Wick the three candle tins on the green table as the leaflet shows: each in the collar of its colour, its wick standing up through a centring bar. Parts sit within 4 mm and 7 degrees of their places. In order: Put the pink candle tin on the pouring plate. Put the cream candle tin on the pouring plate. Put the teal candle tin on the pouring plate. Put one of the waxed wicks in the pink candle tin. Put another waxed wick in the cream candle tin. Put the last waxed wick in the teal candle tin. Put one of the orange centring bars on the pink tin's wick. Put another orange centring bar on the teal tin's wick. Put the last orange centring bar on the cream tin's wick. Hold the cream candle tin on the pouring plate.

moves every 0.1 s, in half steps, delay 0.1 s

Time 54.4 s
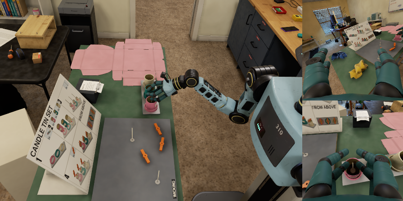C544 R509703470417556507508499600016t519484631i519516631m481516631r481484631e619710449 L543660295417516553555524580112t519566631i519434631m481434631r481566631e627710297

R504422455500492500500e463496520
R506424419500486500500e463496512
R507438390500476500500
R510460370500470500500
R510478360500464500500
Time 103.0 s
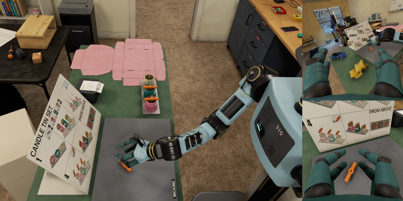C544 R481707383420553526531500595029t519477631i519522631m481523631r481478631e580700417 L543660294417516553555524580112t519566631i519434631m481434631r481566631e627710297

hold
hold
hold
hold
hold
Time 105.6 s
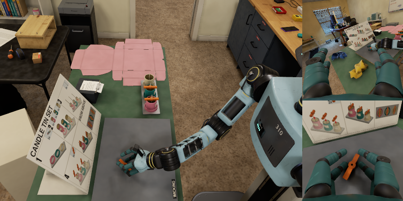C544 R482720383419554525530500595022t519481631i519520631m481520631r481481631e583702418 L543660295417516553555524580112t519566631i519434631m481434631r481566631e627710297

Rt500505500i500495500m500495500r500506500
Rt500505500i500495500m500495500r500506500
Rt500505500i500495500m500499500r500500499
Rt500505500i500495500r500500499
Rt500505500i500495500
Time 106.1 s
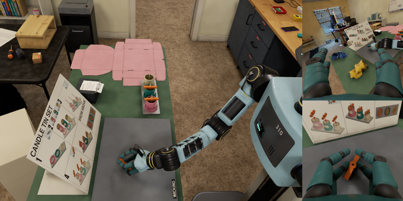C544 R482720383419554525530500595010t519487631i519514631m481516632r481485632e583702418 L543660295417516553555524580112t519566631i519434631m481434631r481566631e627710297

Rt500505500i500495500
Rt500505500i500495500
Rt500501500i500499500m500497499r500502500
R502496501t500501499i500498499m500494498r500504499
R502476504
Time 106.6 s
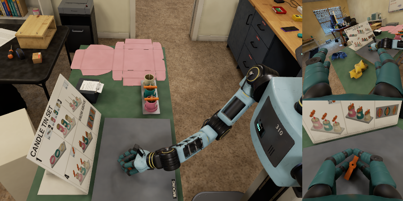C544 R482720383419554525530500595000t519494632i519508632m481516632r481484631e583702418 L543660295417516553555524580112t519566631i519434631m481434631r481566631e627710297

R499452512e488496506
R494434541500498500500e488498523
R489430574500496500500i500498499e489502544
R484440608500490500500e498510569
R480454627500484500500e504512588
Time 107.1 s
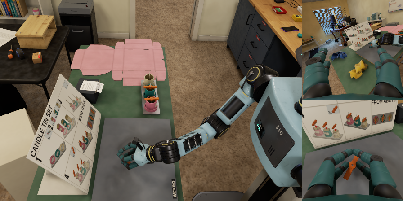C544 R481714385419554525530500596000t519493631i519507631m481515631r481484631e582702421 L543660294417516553555524580112t519566631i519434631m481434631r481566631e627709297

R478466639502478501500e509510602
R476472642502474501500e510504610
R479474644502472501500e514496615
R481476646500472500500e515488616
R485476646500470500500e520480617
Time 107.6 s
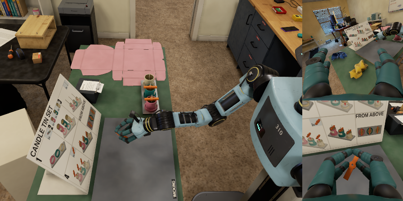C544 R476705413417554513515500599000t519493631i519507631m481515631r481484631e584704441 L543660295417516553555524580112t519566631i519434631m481434631r481566631e627710297

R491476646500470500500e522474617
R501476646502470501500e530466617
R508474646502472501500e535458616
R518474643500470500500
R526474642500470500500
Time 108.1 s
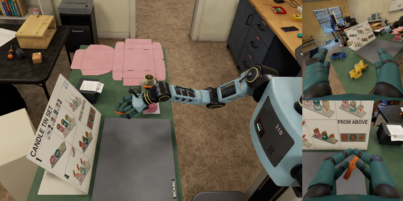C544 R474701441416554496495499600000t519493631i519507631m481515631r481484631e589699464 L543660295417516553555524580112t519566631i519434631m481434631r481566631e627710297

R534476641500470500500
R541474638499472502500
R551474636499472502500
R556474632500470500500
R563476630500470500500
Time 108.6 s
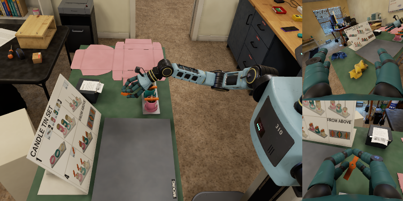C544 R480697469418554480475499597000t519493631i519507631m481515631r481484631e599688483 L543660295417516553555524580112t519566631i519434631m481434631r481566631e627710297

R568478626500470500500
R572478624498470499500
R574478621498470499500
R574480618500474500500
R572484614500478500500
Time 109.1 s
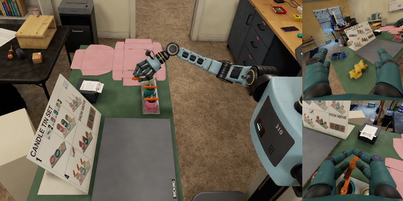C544 R493692494424554464456499590000t519493631i519507631m481515631r481484631e605681490 L543660295417516553555524580112t519566631i519434631m481434631r481566631e627709297

R564494601500484500500
R554506585
R536520555
R523530530
hold
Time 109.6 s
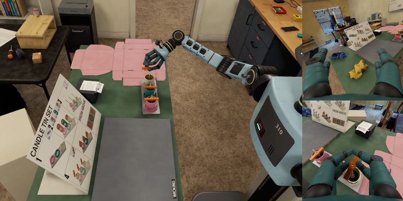C544 R504691512428553456447499585000t519493631i519507631m481515631r481484631e605676493 L543660295417516553555525580112t519566631i519434631m481434631r481566631e627709297

R506516502
hold
hold
hold
R502498497
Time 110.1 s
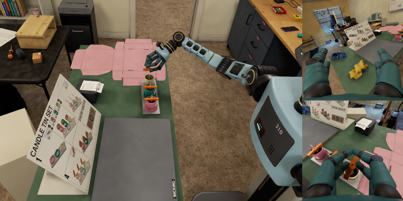C544 R506695515428554455447499585000t519493631i519507631m481515631r481484631e605676493 L543660295417516553555525580112t519566631i519434631m481434631r481566631e627709297

R502504497501500498500
R504514495500502497500
R504526495500504497500
R502536497
R501540498
R501540498
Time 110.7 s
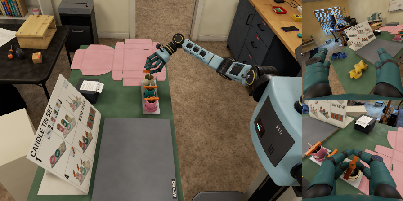C544 R506698515428554456448500585000t519493631i519507631m481515631r481484631e605678492 L543660295417516553555524580112t519566631i519434631m481434631r481566631e627709297

R501536498
R502532497
R502524497
hold
hold
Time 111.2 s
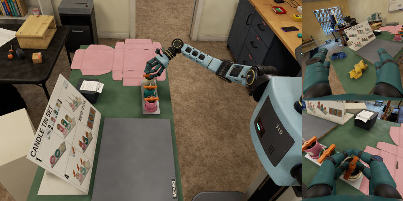C544 R506706515428554457448500586000t519493631i519507631m481515631r481484631e605680490 L543660295417516553555524580112t519566631i519434631m481434631r481566631e627709297

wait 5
R502498497
hold
hold
hold
hold
Rt500497500i500502500m500499499r500501499
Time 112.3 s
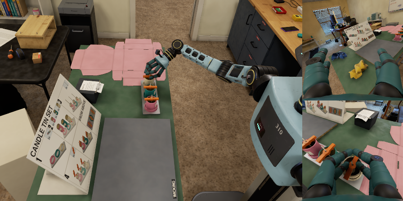C544 R506707514428555457448500586000t519493631i519507631m481515631r481484631e605680490 L543660295417516553555524580112t519566631i519434631m481434631r481566631e627709297

Rt500490500i500510500m500504499r500497499
Rt500485500i500514500m500507499r500494499
Rt500487500i500513500m500507500r500493500
Rr500495500
hold
Rm500504500
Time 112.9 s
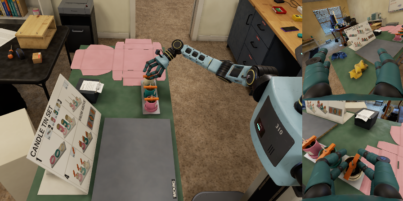C544 R506706514428555457448500586024t519479631i519520631m481520630r481479631e605680490 L543660295417516553555524580112t519566631i519434631m481434631r481566631e627709297

R501496498m500504501r500498501
R501480498r500497501
R501458498m500504501
R501430498r500499500
R507410498m500499500
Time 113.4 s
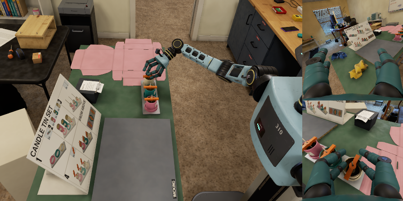C544 R506704514428555457448500586028t519477631i519522631m481523631r481477631e605680491 L542660295417516553555524580112t519566631i519434631m481434631r481566631e627710297

R522400497m500499500r500501500
R544400498
R568420499
R586440499
R590460500
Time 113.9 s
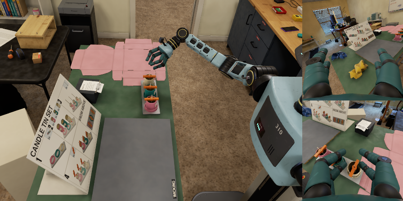C544 R511687514428555457449500586028t519477631i519522631m481523631r481477631e610676493 L543660295417516553555524580112t519566631i519434631m481434631r481566631e627709297

R584472501
R572480501
R557484500
R537490498
hold
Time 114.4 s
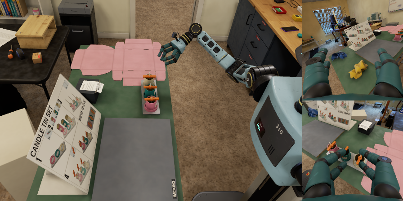C544 R526681515428554457449500586029t519477631i519522631m481523631r481478631e618680491 L543660295417516553555524580112t519566631i519434631m481434631r481566631e627709297

R508498499
hold
hold
hold
hold
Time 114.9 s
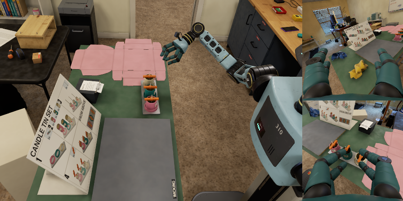C544 R528680515428555457448500586029t519477631i519522631m481523631r481478631e619681491 L543660295417516553555524580112t519566631i519434631m481434631r481566631e627709297

hold
hold
hold
hold
hold
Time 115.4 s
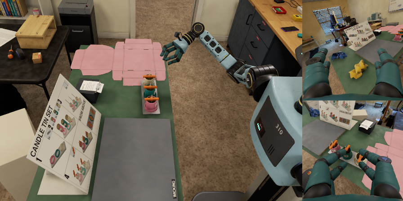C544 R528680515428555457448500586029t519477631i519522631m481523631r481478631e619681491 L543660295417516553555524580112t519566631i519434631m481434631r481566631e627709297

hold
hold
hold
hold
hold
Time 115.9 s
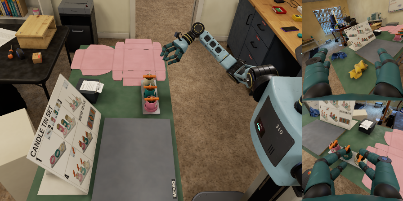C544 R528680515428555457448500586029t519477631i519522631m481523631r481478631e619681491 L543660295417516553555524580112t519566631i519434631m481434631r481566631e627709297

done
